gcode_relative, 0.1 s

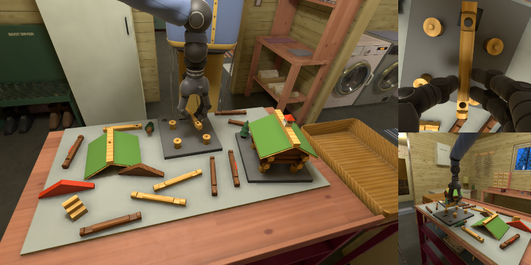R 632 -20 130, 0 1 -100, -49 87 1, 13, tips 0 -19 176, 15 17 178, -15 17 178. Base. Camera 1296 -7 617, -76 1 -65, -2 100 5

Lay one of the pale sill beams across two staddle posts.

G91 G1 X9.4 Y-15.8 Z-1.0 A-0.1 B0.0 C-3.4 S0.3
